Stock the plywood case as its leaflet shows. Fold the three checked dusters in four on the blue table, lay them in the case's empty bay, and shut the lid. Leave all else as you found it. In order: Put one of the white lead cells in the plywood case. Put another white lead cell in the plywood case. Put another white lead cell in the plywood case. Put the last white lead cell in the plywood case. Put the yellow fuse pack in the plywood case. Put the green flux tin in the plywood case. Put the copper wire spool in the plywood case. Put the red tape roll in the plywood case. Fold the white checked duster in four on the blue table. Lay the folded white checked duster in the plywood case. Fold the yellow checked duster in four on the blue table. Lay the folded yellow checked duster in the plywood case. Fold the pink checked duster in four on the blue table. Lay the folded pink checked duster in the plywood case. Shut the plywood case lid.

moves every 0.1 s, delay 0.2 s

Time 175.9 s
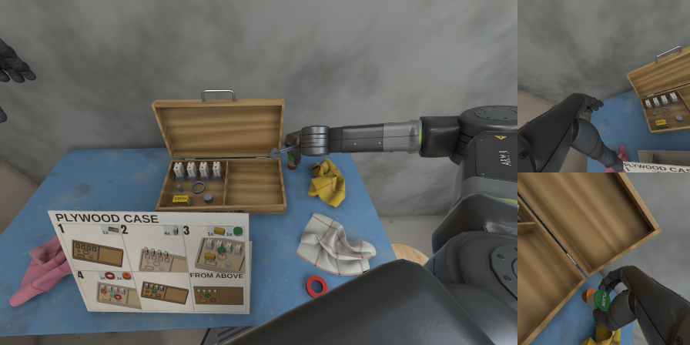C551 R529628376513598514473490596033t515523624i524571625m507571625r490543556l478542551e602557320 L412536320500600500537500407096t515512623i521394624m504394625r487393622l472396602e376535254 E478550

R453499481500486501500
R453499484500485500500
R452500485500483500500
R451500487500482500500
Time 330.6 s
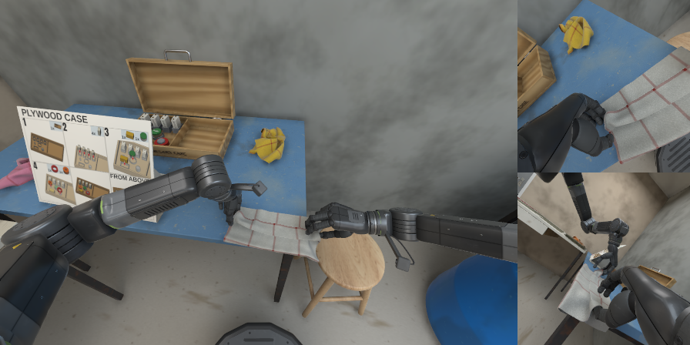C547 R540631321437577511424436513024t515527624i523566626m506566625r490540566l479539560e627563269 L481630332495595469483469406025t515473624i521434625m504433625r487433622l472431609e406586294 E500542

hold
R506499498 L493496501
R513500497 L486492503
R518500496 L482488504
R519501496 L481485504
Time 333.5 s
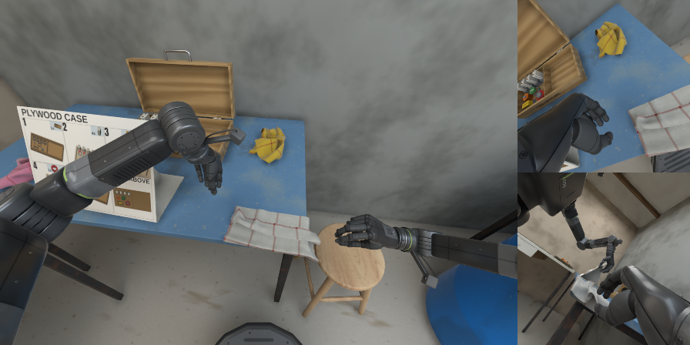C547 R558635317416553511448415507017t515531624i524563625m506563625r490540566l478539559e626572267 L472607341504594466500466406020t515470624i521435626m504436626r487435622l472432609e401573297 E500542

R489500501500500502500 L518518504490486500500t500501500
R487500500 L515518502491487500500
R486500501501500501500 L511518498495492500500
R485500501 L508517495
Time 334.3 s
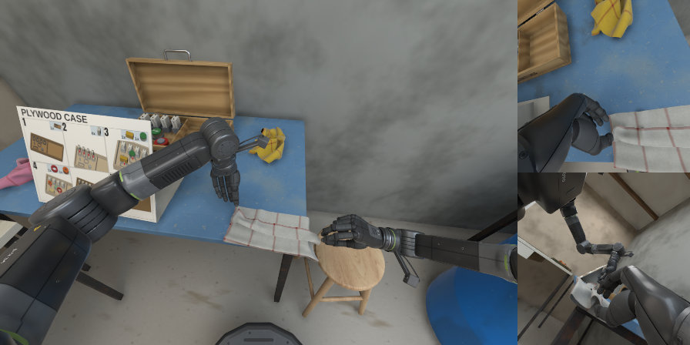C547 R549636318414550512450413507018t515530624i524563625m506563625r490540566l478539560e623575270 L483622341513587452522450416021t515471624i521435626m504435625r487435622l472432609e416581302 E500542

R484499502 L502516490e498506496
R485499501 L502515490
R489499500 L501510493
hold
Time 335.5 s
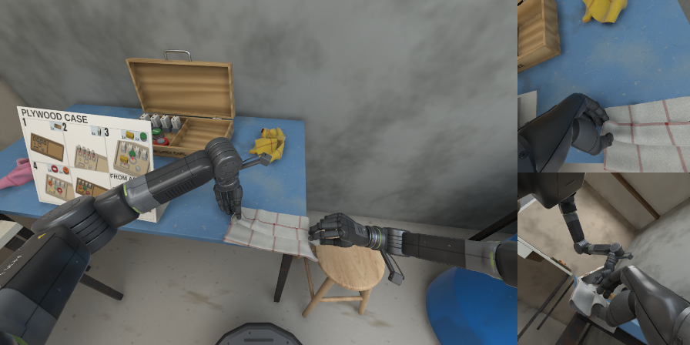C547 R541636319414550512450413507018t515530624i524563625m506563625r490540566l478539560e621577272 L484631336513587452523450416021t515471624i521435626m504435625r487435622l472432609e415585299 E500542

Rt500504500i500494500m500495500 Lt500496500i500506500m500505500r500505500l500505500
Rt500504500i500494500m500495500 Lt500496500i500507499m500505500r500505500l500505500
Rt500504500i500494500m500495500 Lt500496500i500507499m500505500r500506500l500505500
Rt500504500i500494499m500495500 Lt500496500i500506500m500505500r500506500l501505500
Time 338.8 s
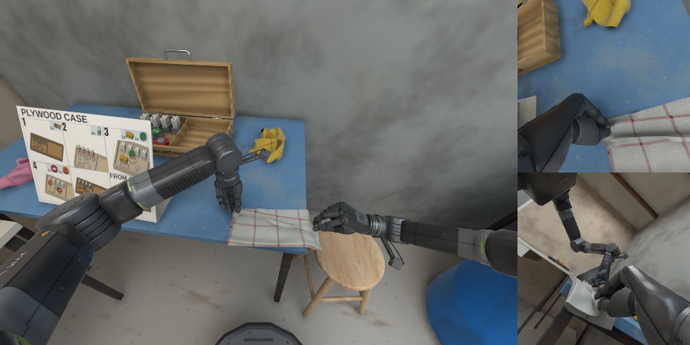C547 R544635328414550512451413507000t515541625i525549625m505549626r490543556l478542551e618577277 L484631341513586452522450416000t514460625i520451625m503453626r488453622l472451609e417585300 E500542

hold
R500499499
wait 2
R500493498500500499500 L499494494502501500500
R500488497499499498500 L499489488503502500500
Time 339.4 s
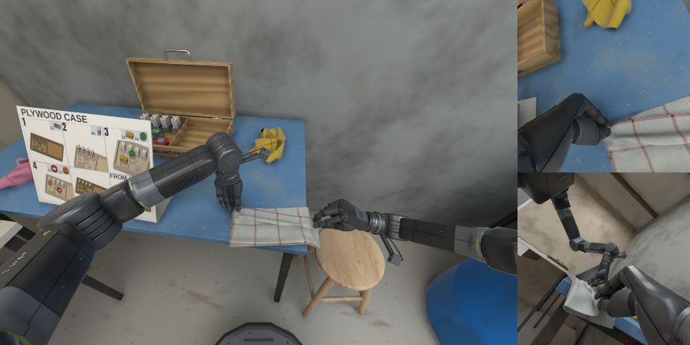C547 R544635329414550512451413507000t515541625i525549625m505549626r490543556l478542551e617577277 L484631342513587452522450416000t514460625i520451625m503453626r488453622l472451609e417584300 E500542

R500484496500498497500 L499485485503503501500
R499484496500497497500 L499485485503503501500
R500484496500497498500 L499485485504503501500
R500484497500497498500 L499486485504503501500
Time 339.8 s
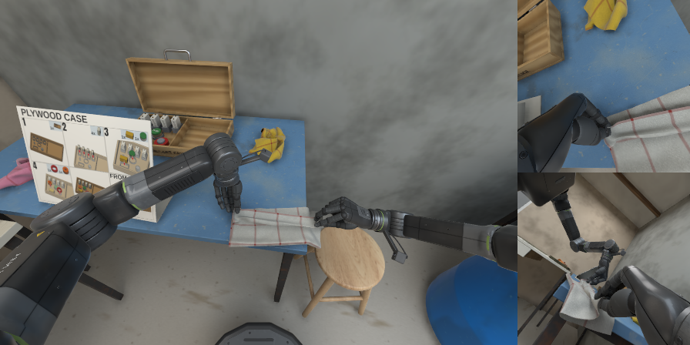C547 R544631328415552510448415506000t515541625i525549625m505549626r490543556l478542551e620574276 L484628338511588454520453414000t514460625i520451625m503453626r488453622l472451609e415584300 E500542

R500484496500498498500 L499485485503503501500
R500484496500498497500 L500485485503503501500
R500485494499498497500e505486498 L500485484503503500500
R500486493500497498500 L499486484503503500500e494493500
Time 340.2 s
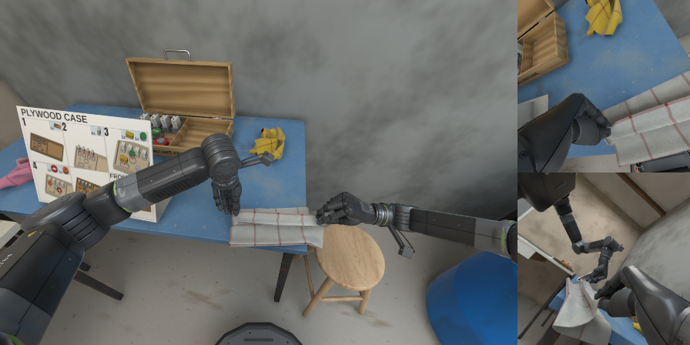C547 R545625327417555507445416505000t515541625i525549625m505549626r490543556l478542551e622570275 L484622333508591459518458411000t514460625i520451625m503453626r488453622l472451609e413583299 E500542

R500487492500498498500 L499487484503503500500e493487502
R500488491500498498500 L500487484503503501500e493484503
R500487490500498498500 L500487484503503501500e494486503
R501487489500497498500 L499487484503503501500e494485503
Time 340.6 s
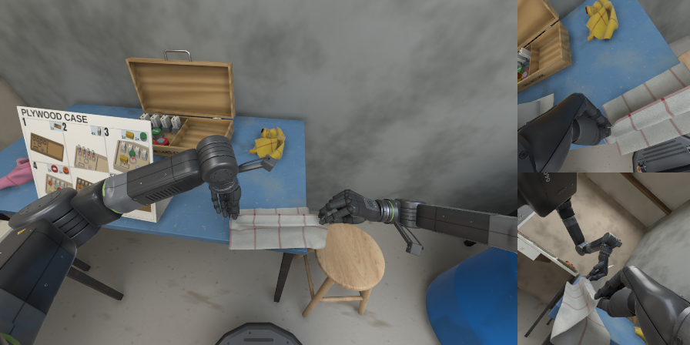C547 R545620325418557504443418503000t515541625i525549625m505549626r490543556l478542551e624565274 L484617327507593463514462409000t514460625i520451625m503453626r488453622l472451609e410580299 E500542

R501488490500497497500 L499488483503503500500e494483503
R501488491500498497500 L500487484503503500500e495485503
R500490492500498498500 L499490486503503500500e497488502
R500494494500498499500 L499494490e498490502
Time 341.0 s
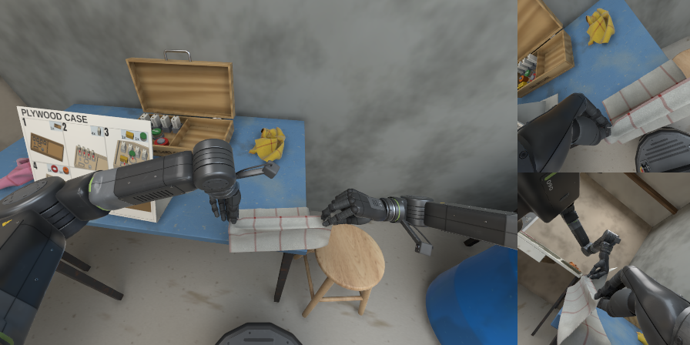C547 R545616321420560501440420501000t515541625i525549625m505549626r490543556l478542551e626561271 L484613321504594467511467406000t514460625i520451625m503453626r488453622l472451609e408574301 E500542

R500501501 L498502498e498490501
R500508507500500501500 L498509507498499500500e499495500
R500511511500500502500 L498513513496499500500
R500512512500500502500 L498513514496498500500
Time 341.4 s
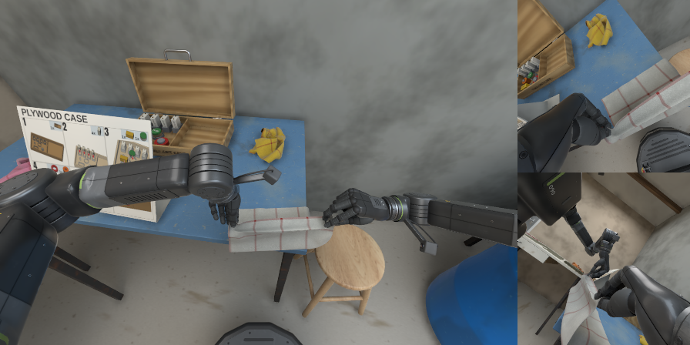C546 R545615320421561500439421500000t515541625i525549625m505549626r490543556l478542551e627559270 L484612319504595469509469405000t514460625i520451625m503453626r488453622l472451609e407569301 E500542

R500512512500500502500 L498514514496498500500
R499512512500500503500 L498514514496498499500
R499512512500500503500 L498514513496498499500
R500512512 L498513513496498500500
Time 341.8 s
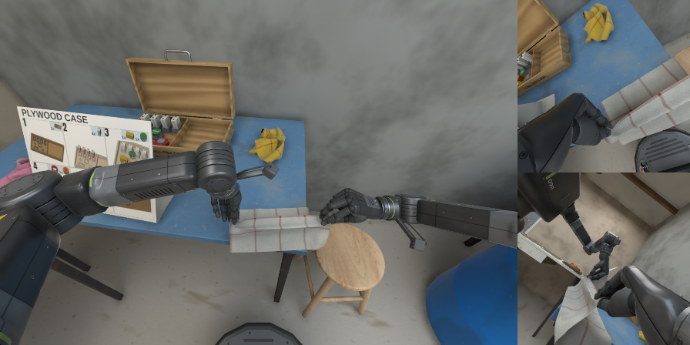C546 R545620325419558499442419500000t515541625i525549625m505549626r490543556l478542551e624564274 L484617324505593464511463408000t514460625i520451625m503453626r488453622l472451609e407571301 E500542

R500511512500501502500 L498513514496499500500
R500512511500500502500 L498514514497499499500
R499512511501500503500 L498514514497499499500
R499512512501500502500 L498513514497499499500
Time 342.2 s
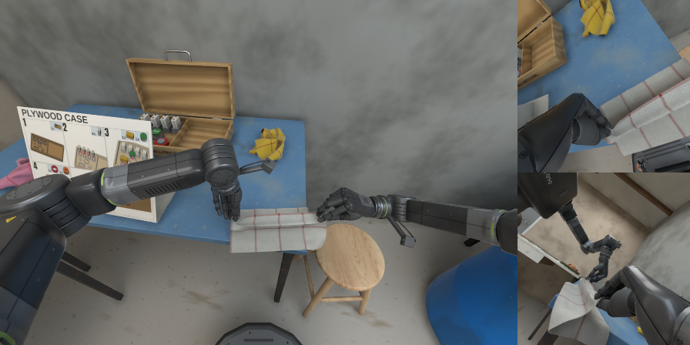C546 R545625330417555499445417501000t515541625i525549625m505549626r490543556l478542551e619569279 L484623329506591458513458410000t514460625i520451625m503453626r488453622l472451609e409573301 E500542

R499512512500501502500 L498513515496499500500
R500512512500500502500 L498514514496498499500
R500512511500500502500 L498513513497498499500
R499511511500500502500 L498512513497499499500
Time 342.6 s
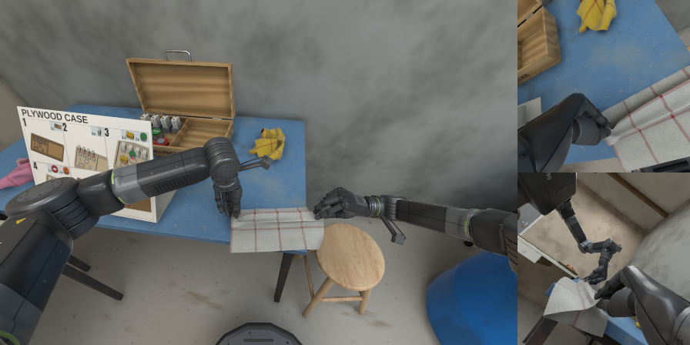C547 R545630335415552500448415500000t515541625i525549625m505549626r490543556l478542551e613575284 L484628335508588454514453413000t514460625i520451625m503453626r488453622l472451609e411575301 E500542

R499506507 L498508509
R499502502
hold
hold
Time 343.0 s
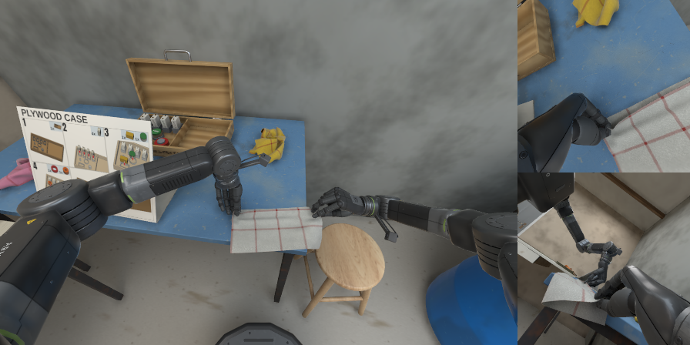C547 R545634338413550499450413500000t515541625i525549625m505549626r490543556l478542551e607580287 L484632339509586450515450415000t514459625i520451625m503453626r488453622l472451609e413577302 E500542

hold
hold
hold
hold
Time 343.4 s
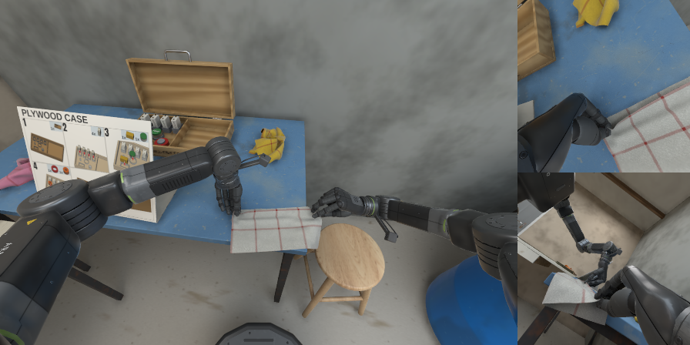C547 R545635338414550500450414500000t515541625i525549625m505549626r490543556l478542551e607580287 L484632339509587451515450415000t514459625i520451625m503453626r488453622l472451609e413577302 E500542

hold
R500498500t502520492i497491497m501491495r499500501 L499497500t503480492i500511496m501504497r499499500l500499500
Rt501508496i498500499m501500497r500498503l500500502 L499495502t502492496i501501499m501496499r499493500l498493501
Rt500494499i500510500m501510499r500498505l501497505 Lt502505499i501492501m501487501r500491500l499484501
Rt500490499i499514500m500513499r500498508l500498504 Lt501510500i501488501m501486501r500488500l500489500
Rt500488500i500515500m500513500 Lt501511501i500486501m501489500r500490500l501494499
Rt500493501i500508500m500506501r500500504l500500502 Lt500506500i500493499m500496499r500494500l501497499
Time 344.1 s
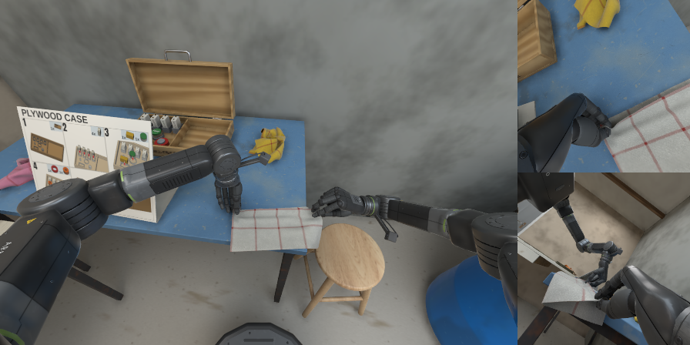C547 R545634339414550500450414500000t515540624i524552626m506553625r490541559l479540554e607580287 L484631340509587451515450415000t514460624i521448626m504447625r487447622l471443610e414576302 E500542

Ri500502500 Li500499499
Rm500499500r500500501
Rt500501500i500499500l500500502
hold
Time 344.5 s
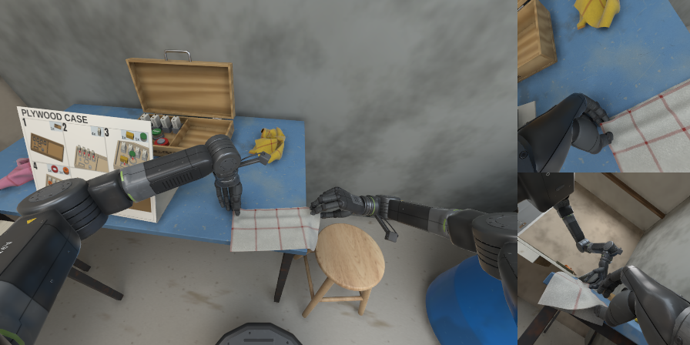C547 R545634338414550500450414500020t515529625i524564626m506564626r490540566l478539557e607580287 L484631340509587451515450415017t515469624i521437625m504437625r487437622l472436609e414576302 E500542

R502499499t500496499i500504500m500504500 L499498502
R508500499500501500500t500490500i500509500m500510500l501500501 L497497506
R514500499500502500500t500485500i500514500m500514500 L495494510
R516500498500502500500i500511500m500511500 L494493512
R516501497501503501500 L493490510501500500500
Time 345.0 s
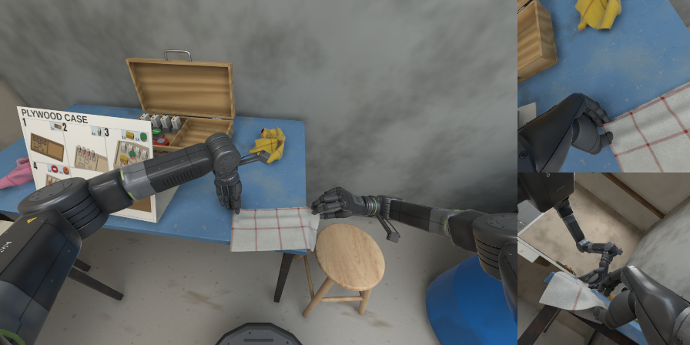C547 R547635338414550500450414501032t515523625i524570626m506571625r490540566l479539559e607580287 L483631342509587451515450415017t515469624i521437625m504437625r487437622l472435609e414576302 E500542

R516502494501506503500 L490486507503503500500
R518504491501509505500 L487481503505506501500
R518505488502511507500 L485476500507509501500
R516506485502513509500e511509482 L482472497508510501500
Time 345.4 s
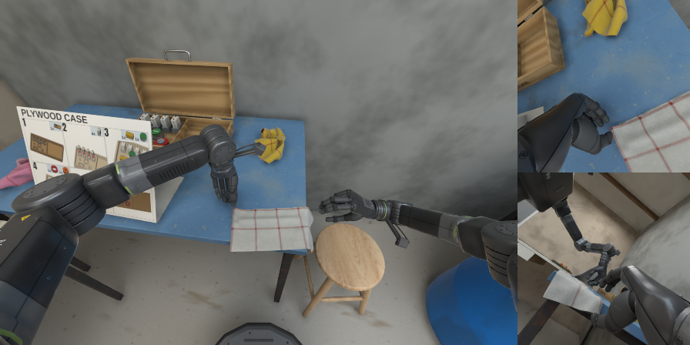C547 R554635337412548506452412503049t515515625i524579626m506579625r490540566l479539560e610581284 L480627345508588453513452413017t515469624i521437625m504437625r487437622l472435609e413574303 E500542

R513506485502514509500 L480469495509511500500
R508507484502512508500 L478468492510511500500
R502506484502510506500 L477467491510511499500
R496505483502509506500 L477465490510512499500
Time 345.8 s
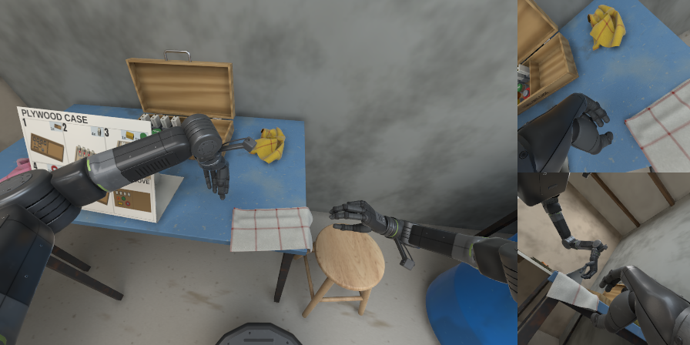C546 R560638333410537523463407508050t515515625i524579626m506579625r490540566l479539560e615584276 L473616345501593462501462407017t515469624i521437625m504437625r487437622l472435609e405569300 E500542

R494504484501508505500 L477466489510512499500
R492505483501508505500 L476465488511512498500
R491505484501507504500 L476466488511511498500
R493504486501506503500 L480472490509509499500
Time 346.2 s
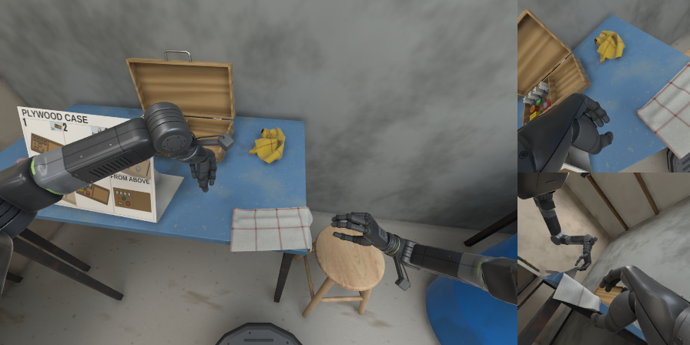C546 R559640327411530534472405510050t515515625i524579626m506579625r490540566l479539560e618587270 L464603342497597477485476404017t515469624i521437625m504437625r487437622l472435609e394564294 E500542

R496502492 L489484494
R499500497500501501500 L496494498501502500500
L500499500
hold
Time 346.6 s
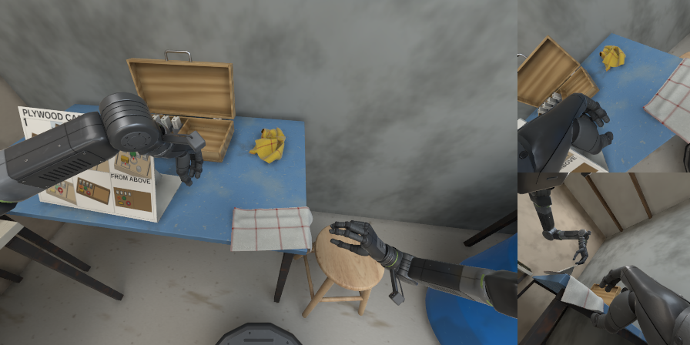C546 R558642324413526541476404511050t515515625i524579626m506579625r490540566l479539560e619589266 L458594340497599487475487404017t515469624i521437625m504437625r487437622l472435609e385560286 E500542

hold
hold
hold
R490499503t500496500i500504500m500504500
R481499506
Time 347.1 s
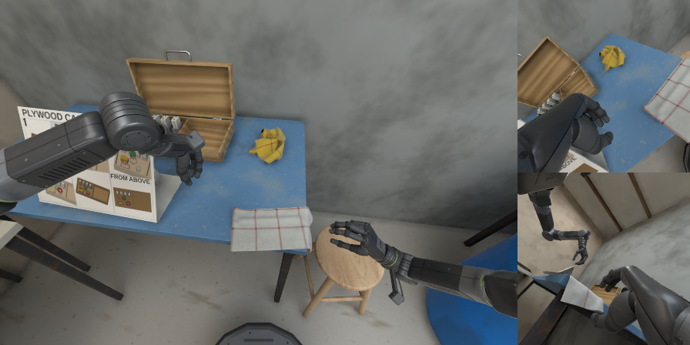C546 R557642323412526540477403511050t515515625i524579626m506579625r490540566l479539560e619589266 L458594339496599487475486404017t515469624i521437625m504437625r487437622l472435609e384560286 E500542

R475499509
R476500508
R476499508
R478499506e493503509
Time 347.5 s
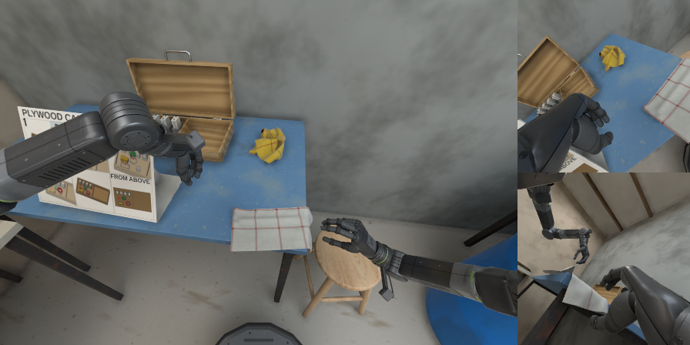C546 R550642326412526540477403511057t515511625i524583626m506583625r490540566l479539560e617591268 L458594339496599487475486404017t515469624i521437625m504437625r487437622l472435609e384560286 E500542

R481499505e494502508
R482499503e494502507
R483499503
R483499503
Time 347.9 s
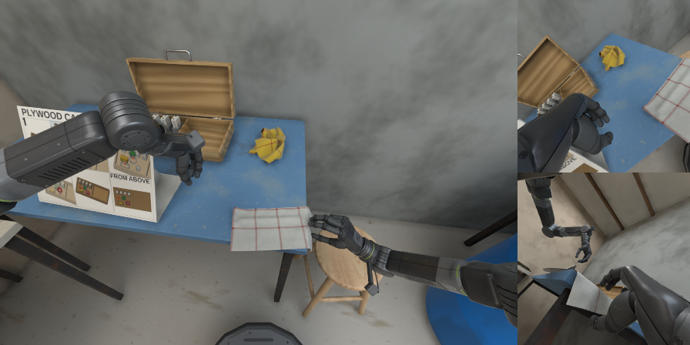C547 R542642329412526540477403511057t515511625i524583626m506583625r490540566l479539560e614592271 L458594339496599487475486404017t515469624i521437625m504437625r487437622l472435609e384560286 E500542

R485499503
R487498502
R494497501
R500495500
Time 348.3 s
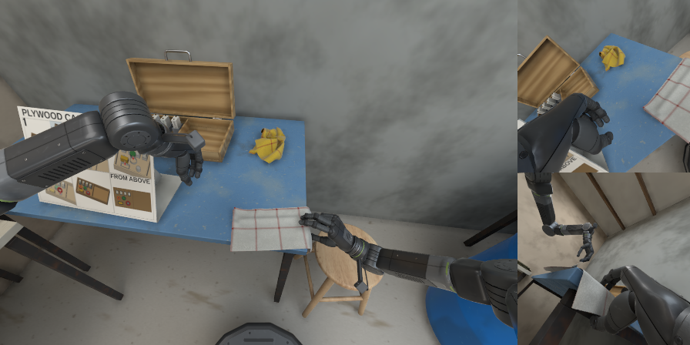C546 R536642330412526540476403511057t515511625i524583626m506583625r490540566l479539560e612593273 L458594339496599487475486404017t515469624i521437625m504437625r487437622l472435609e385560286 E500542

R507491499
R511487498
R512485498
R511485498
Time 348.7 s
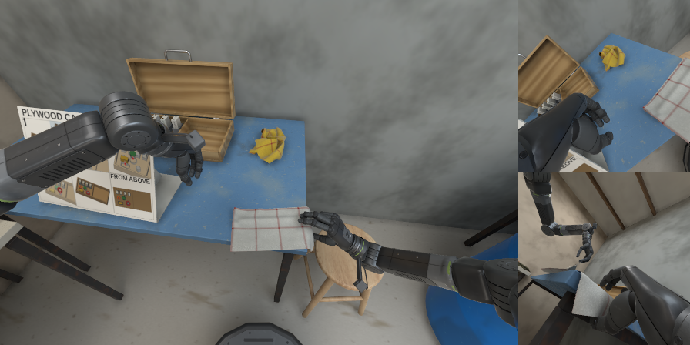C546 R536640330412526540476403511057t515511625i524583626m506583625r490540566l479539560e612593273 L458594339496599487475486404017t515469624i521437625m504437625r487437622l472435609e385560286 E500542

R507489498
hold
hold
R500499499
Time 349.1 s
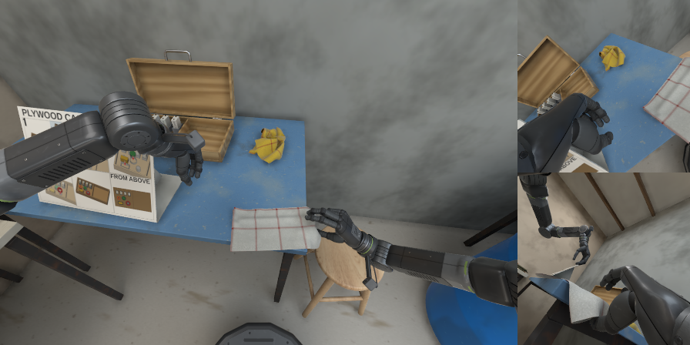C546 R540635330412526540476403511057t515511625i524583626m506583625r490540566l479539560e617589271 L458594339496599487475486404017t515469624i521437625m504437625r487437622l472435609e384560286 E500542

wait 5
R500499499
hold
hold
R502498499t500506500i500495500m500495500
R504498499
R505497498i500495500m500495500
R504497498t500504500i500495500m500495500
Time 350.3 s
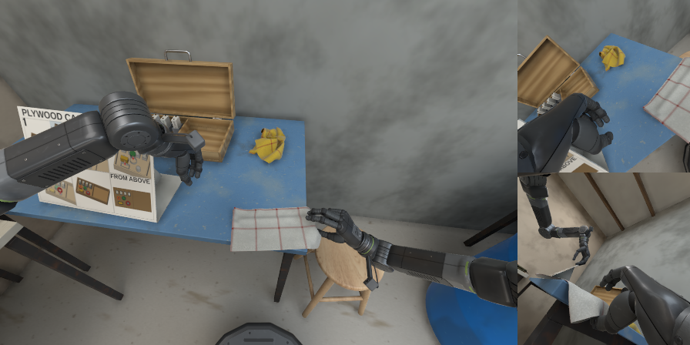C546 R541635330412526540476403511052t515514625i524580626m506580625r490540566l479539560e617588271 L458594339496599487475486404017t515469624i521437625m504437625r487437622l472435609e384560286 E500542

R504497498t500504500i500494500m500495500
R504497498t500504500i500494500m500495500
R505498498t500505500i500494500m500495500
R504498498t500505500i500494500m500495500
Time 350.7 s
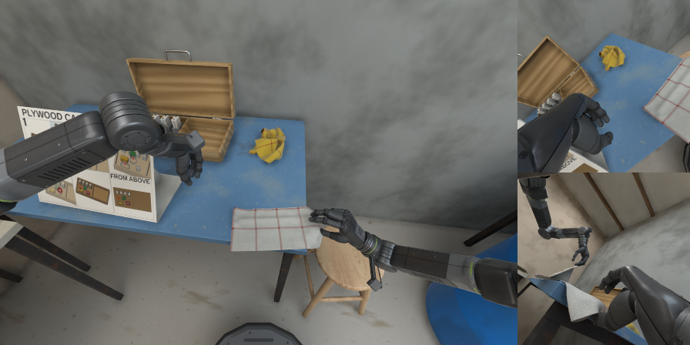C546 R543634329412526540477403511040t515519625i524573626m506574625r490540566l479539560e618588270 L458594339496599487475486404017t515469624i521437625m504437625r487437622l472435609e384560286 E500542

R505499498t500505500i500494500m500495500
R504498498t500505500i500494500m500495500
Rt500505500i500494500m500495500
Rt500506500i500494500m500495500
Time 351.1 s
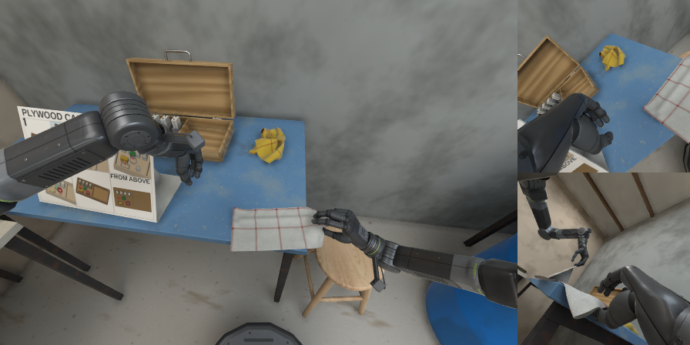C546 R544634329412526540476403511027t515525625i524566626m506567625r490540566l479539560e619587269 L458594339496599487475486404017t515469624i521437625m504437625r487437622l472435609e384560286 E500542

R500499499t500506500i500494500m500495500
Rt500506500i500494500m500495500
Rt500506500i500493500m500495500
Rt500506499i500493499m500495500
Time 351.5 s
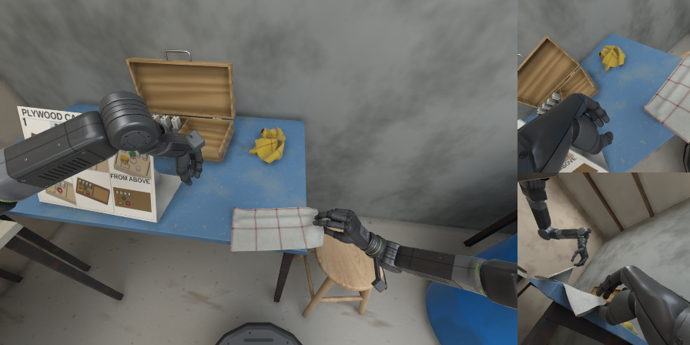C546 R545634329412526540476403511013t515532625i524558626m506561625r490540566l479539560e619587269 L458594339496599487475486404017t515469624i521437625m504437625r487437622l472435609e384560286 E500542

Rt500506500i500493499m500495500
Rt500505500i500494499m500495500
Rt500505500m500495500
Rt500508499m500494500
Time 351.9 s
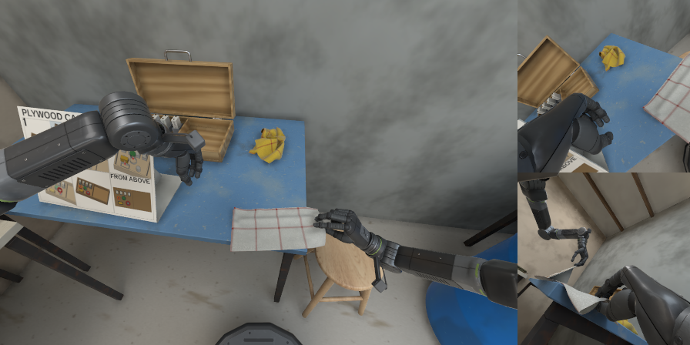C546 R545634329412526540476403511000t515538625i525551626m506555625r490540566l479539560e619587269 L458594339496599487475486404017t515469624i521437625m504437625r487437622l472435609e384560286 E500542

Rt500507499m500494499
Rt500509497i497495498m500496498
Rt502519493i496491496m499492495r500500498l500500498
Rt503527489i495487495m498488493r500500497
Rt503528488i495486494m498487493r500500497l501500497
Rr500500497
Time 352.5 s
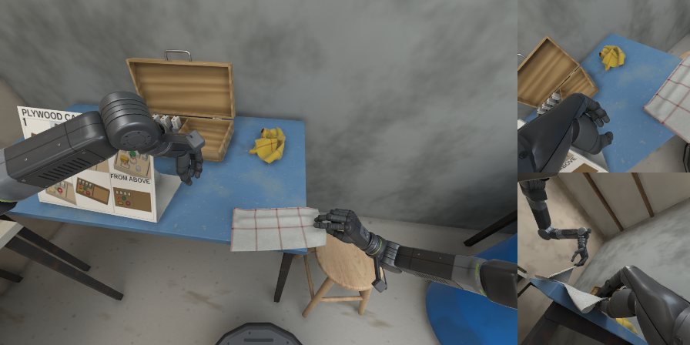C546 R545634329412526540477403511000t515538626i525550625m507552626r490540566l479539559e619587269 L458594339496599487475486404017t515469624i521437625m504437625r487437622l472435609e384560286 E500542

Rr500500497l501501498
Rr500500497l500500498
Ri494488495r500500497l500500498
R497495499500500496500r500500497l500500498 L497499497500499500500
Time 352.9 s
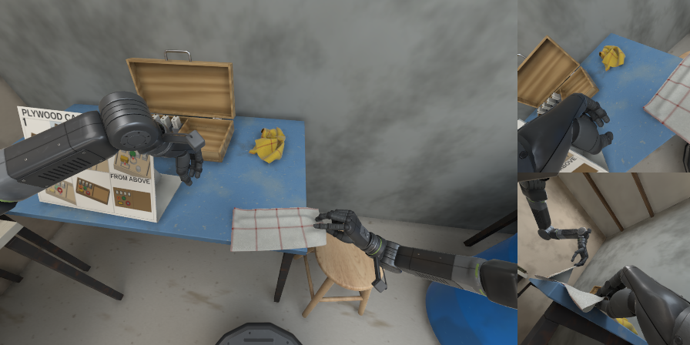C546 R545634329412526540477403511000t514540625i526548625m503550626r490540562l479539556e619587269 L458594339496599487475486404017t515469624i521437625m504437625r487437622l472435609e384560286 E500542

R493491499501500490500l500501498 L493498495501498499500
R490487499501500485500i496487494r500501498l500501498 L490498492501498499500
R489486498501500484500 L490498491501498500500
R489486499501500484500l500501499e513475496 L490498492501497500500
